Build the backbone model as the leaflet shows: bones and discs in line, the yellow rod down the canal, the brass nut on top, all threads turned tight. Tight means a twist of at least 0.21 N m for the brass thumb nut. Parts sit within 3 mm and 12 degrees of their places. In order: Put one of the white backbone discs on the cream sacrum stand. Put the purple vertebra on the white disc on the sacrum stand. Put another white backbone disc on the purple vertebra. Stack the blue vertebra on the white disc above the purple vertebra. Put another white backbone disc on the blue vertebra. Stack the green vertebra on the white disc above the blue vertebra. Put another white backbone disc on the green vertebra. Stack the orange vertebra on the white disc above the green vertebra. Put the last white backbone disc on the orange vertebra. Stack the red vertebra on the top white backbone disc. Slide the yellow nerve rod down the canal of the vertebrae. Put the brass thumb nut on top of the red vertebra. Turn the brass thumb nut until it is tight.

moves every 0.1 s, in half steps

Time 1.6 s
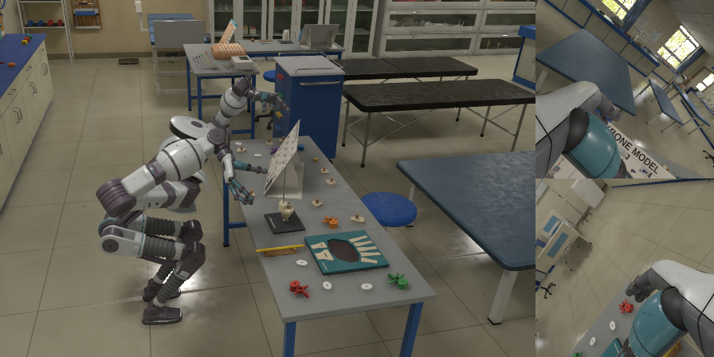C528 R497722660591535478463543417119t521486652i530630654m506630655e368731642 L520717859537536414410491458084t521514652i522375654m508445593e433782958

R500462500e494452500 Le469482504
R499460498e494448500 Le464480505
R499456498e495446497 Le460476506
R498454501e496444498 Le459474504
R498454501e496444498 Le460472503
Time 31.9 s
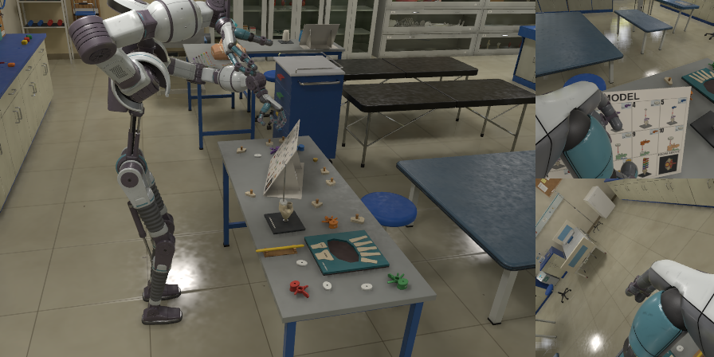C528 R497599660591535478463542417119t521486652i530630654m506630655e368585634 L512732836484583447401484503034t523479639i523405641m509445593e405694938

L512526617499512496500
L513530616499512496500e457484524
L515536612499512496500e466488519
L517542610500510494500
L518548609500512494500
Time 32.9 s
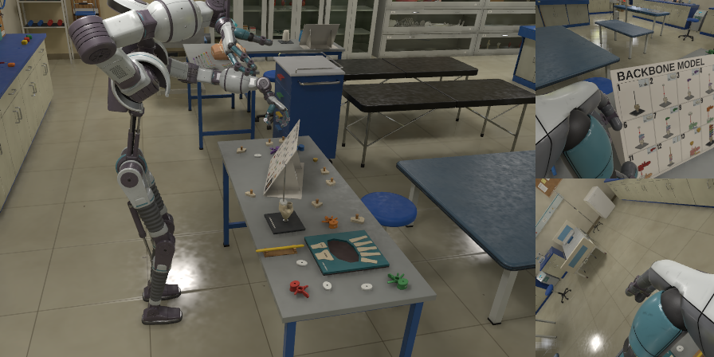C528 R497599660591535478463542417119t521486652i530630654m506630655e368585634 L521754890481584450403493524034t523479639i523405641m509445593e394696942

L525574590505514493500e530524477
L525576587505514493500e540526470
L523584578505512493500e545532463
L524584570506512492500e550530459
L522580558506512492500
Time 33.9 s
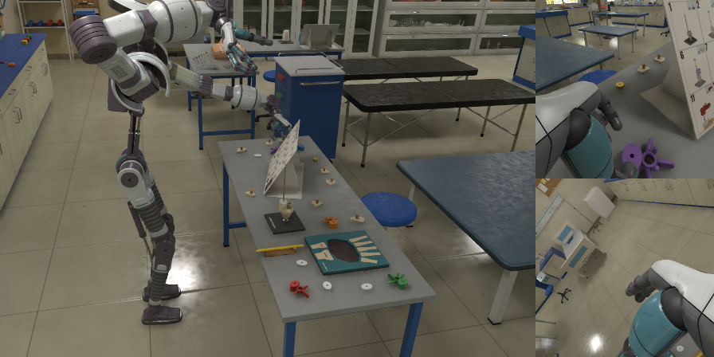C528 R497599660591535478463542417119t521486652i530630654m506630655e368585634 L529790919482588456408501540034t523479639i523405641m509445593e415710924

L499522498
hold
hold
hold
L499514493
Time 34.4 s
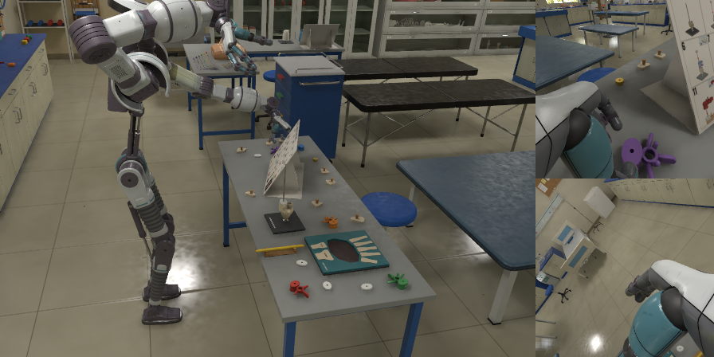C528 R497599660591535478463542417119t521486652i530630654m506630655e368585634 L529793919482588457408501540034t523479639i523405641m509445593e416710923

L495528486501502502500
L493538482
L495534488
L496528493
L498520494
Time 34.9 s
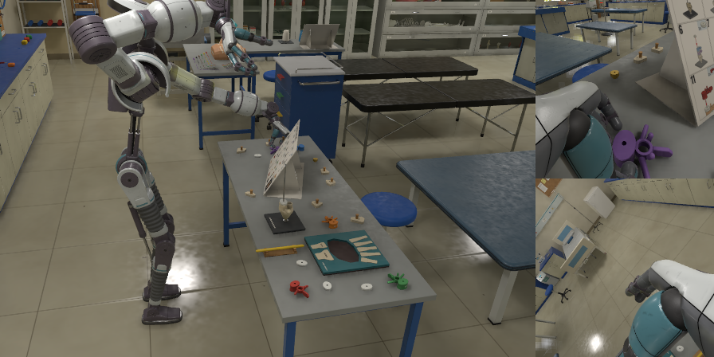C528 R497599660591535478463542417119t521486652i530630654m506630655e368585634 L528800916481588457409500541034t523479639i523405641m509445593e417714920

L497512497500502500500
hold
hold
hold
Lt501497495i501503495
Lt501495495i502504495
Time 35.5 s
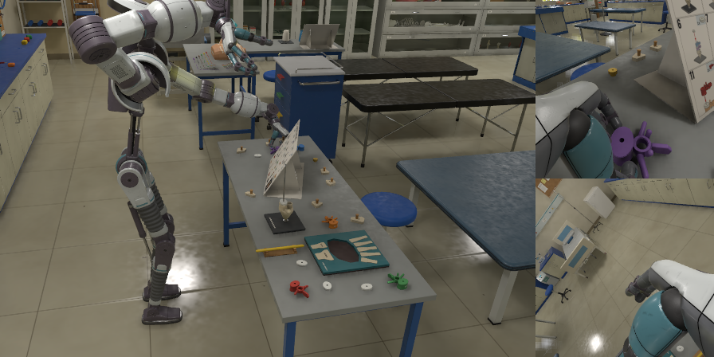C528 R497599660591535478463542417119t521486652i530630654m506630655e368585634 L528802915480588458409500541033t524478638i524406639m509445593e418714919

Li501504496
Lt500497498i501504498
Li500503499
Li501505500
Lt500498500i500505500
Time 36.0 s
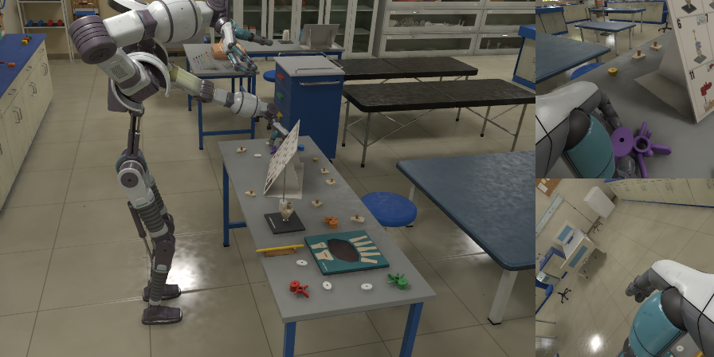C528 R497599660591535478463542417119t521486652i530630654m506630655e368585634 L528802915480588458409500541025t524474633i525411635m509445593e418714919

Li500501500
Lt500495499i500502499m500500498
Lt501493498i501504498m500501496
Lt501493498i501506498
Lt501493499i501507498m500500496
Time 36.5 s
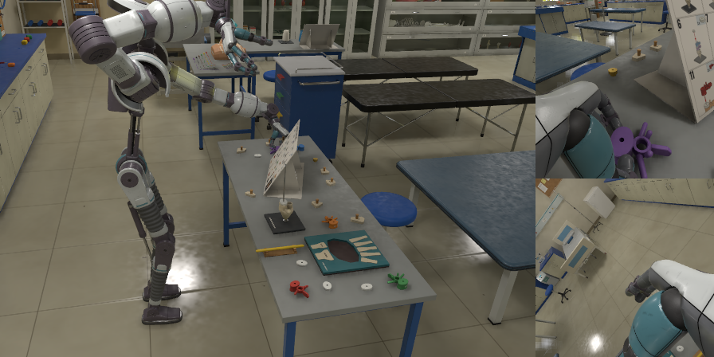C528 R497599660591535478463542417119t521486652i530630654m506630655e368585634 L527802915480588458409500541022t524472633i525412635m509446590e418714919

Lm500500496
Lm500500496
Lt501493498m500500496
L501496502
L500480503m500500496
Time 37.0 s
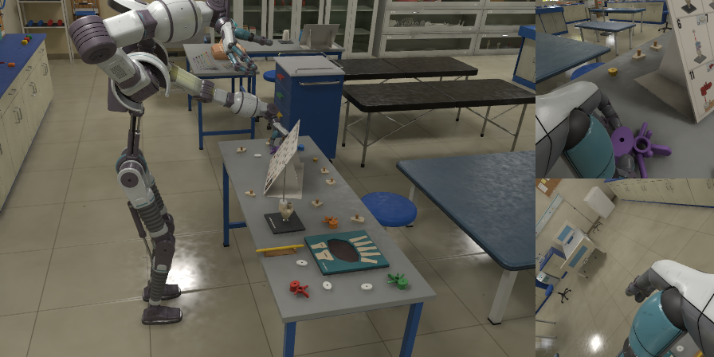C528 R497599660591535478463542417119t521486652i530630654m506630655e368585634 L528802915480588458409500541022t524471633i525413635m509446583e418714919

L500462506500498500500e481482527
L507448499497494497500m500499497e471480533
L519444486495486494500
L535444467495476488500
L547444456497468484500m500499499
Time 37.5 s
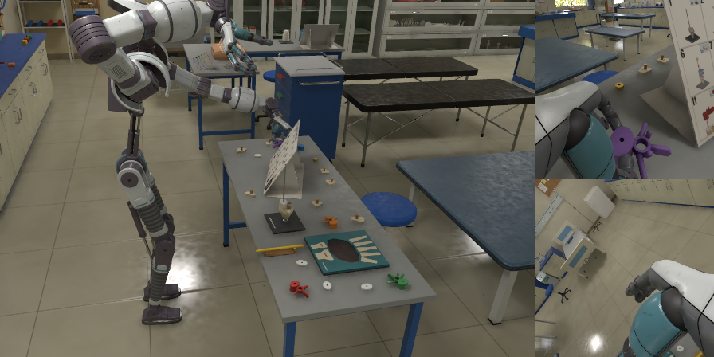C528 R497599660591535478463542417119t521486652i530630654m506630655e368585634 L532790913488588455406504533022t524471633i525413635m509445580e411711926

L550440457497466479500
L546434468499466474500
L539428484502466472500
L534420494502468469500e451482535
L529412506504472468500
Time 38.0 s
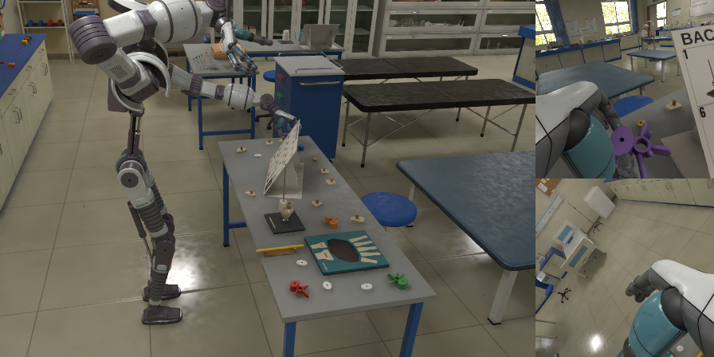C528 R497599660591535478463542417119t521486652i530630654m506630655e368585634 L544774906519588456403524506023t524471633i525413635m509444579e398710933

L524406516505474466500
L517408525506476468500
L509416529508478472500
L505418530506480476500
L499420530506482479500e460520500
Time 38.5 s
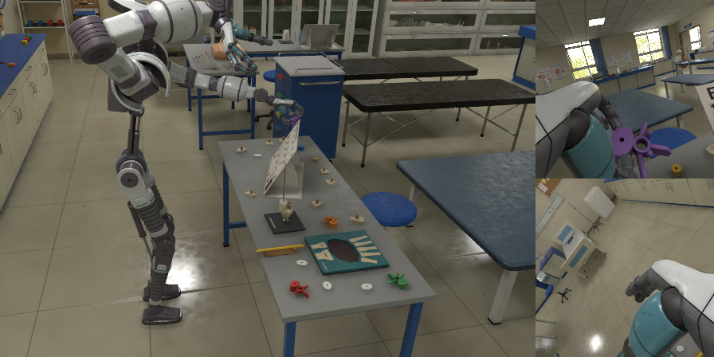C528 R497599660591535478463542417119t521486652i530630654m506630655e368585634 L549753912546583467411545490023t524471633i525413635m509444579e389701941

L495424534507482481500e457554484
L489424542508478482500e455572473
L481414554508474482500e454576466
L470406563507468483500e456584456
L461408568505462488500e462584448
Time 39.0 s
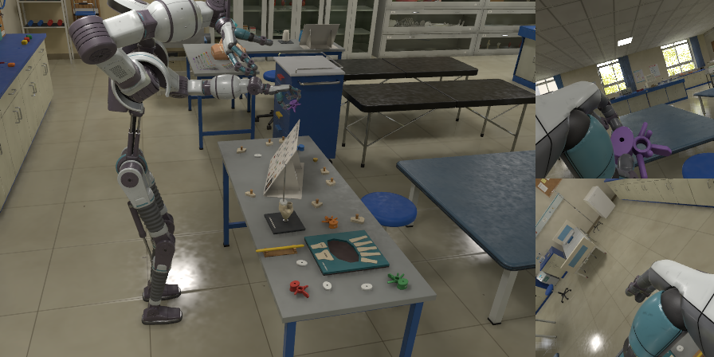C528 R497598660591535478463543417119t521486652i530630654m506630655e367585634 L547729925565575484424561476023t524471633i525413635m509444579e378717935

L454420566503460492500
L450424565502458493500
L448436562499456496500
L445446556496456498500
L444452551493456498500
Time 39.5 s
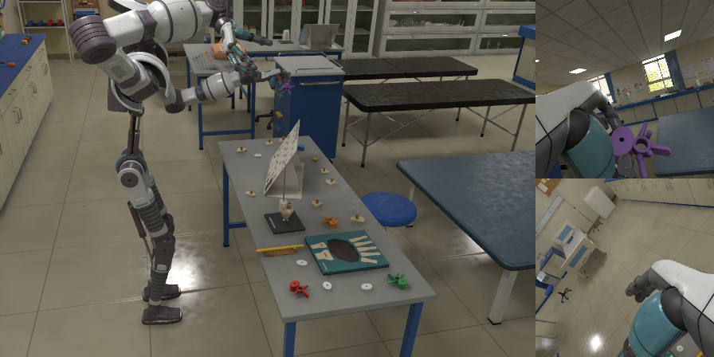C528 R497599660591535478463542417119t521486652i530630654m506630655e368585634 L536712940570571505439564454023t524471633i525413635m509444579e374733923

L443458547492456499500
L442468543490458501500
L442470540489458502500
L442476537489458502500
L444480533486458502500e528522465
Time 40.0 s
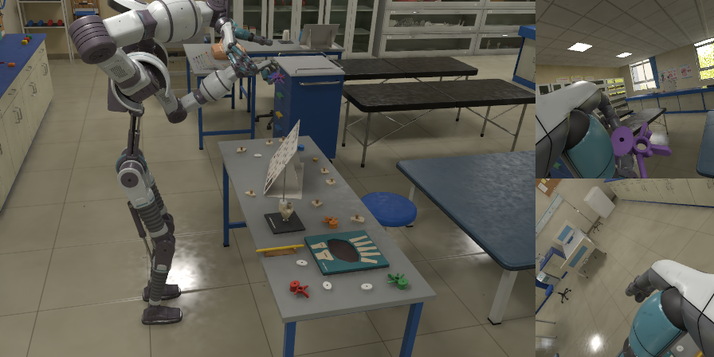C528 R497599660591535478463542417119t521486652i530630654m506630655e368585634 L519701954566571525463559428023t524471633i525413635m509444579e377742912

L444486530486460502500
L443486529484460500500
L443490526484460500500
L442492524483460502500
L442498522483460502500
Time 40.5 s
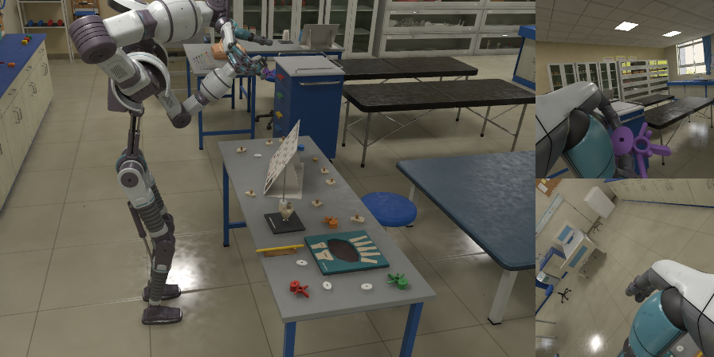C528 R497599660591535478463542417119t521486652i530630654m506630655e368585634 L504697962557574536491549413023t524471633i525413635m509444579e384746904

L443500520482460500500e534504478
L444502517480462499500
L442504516480462499500
L441510514480462499500
L442512513480462499500
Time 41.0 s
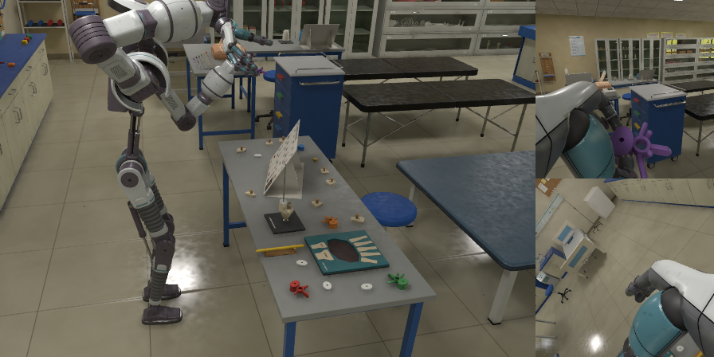C528 R497599660591535478463542417119t521486652i530630654m506630655e368585634 L488698967547578541522534409023t524471633i525413635m509444579e391748898

L443516510482462497500e528500484
L443516507480462496500e533502474
L443520505480462496500e551508445
L443522505480462496500e572510419
L445530500480462496500e574510409
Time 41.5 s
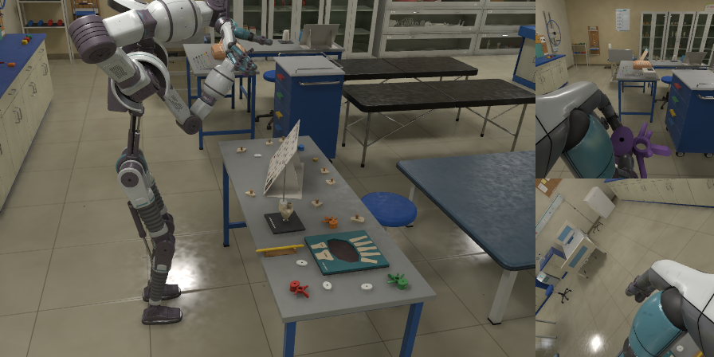C528 R497598660591535478463542417119t521486652i530630654m506630655e367585634 L472701970538582542553518417023t524471633i525413635m509444579e401750887

L446534496482462495500e565504419
L451532495482464495500e551498440
L455532494485468495500
L462528496486472496500
L472520495489476496500
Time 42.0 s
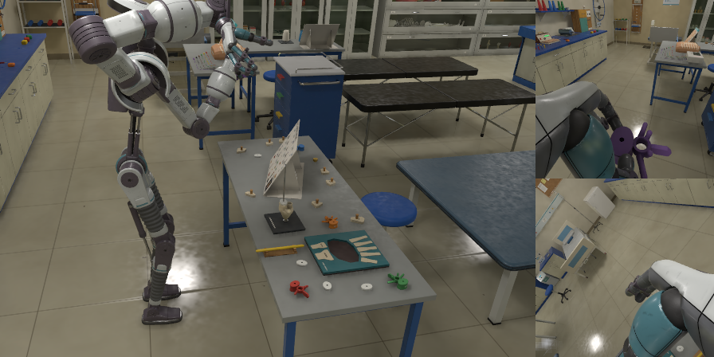C528 R497599660591535478463542417119t521486652i530630654m506630655e368585634 L460708969532585541574504433023t524471633i525413635m509444579e411750873

L485512495492484497500
hold
hold
hold
hold
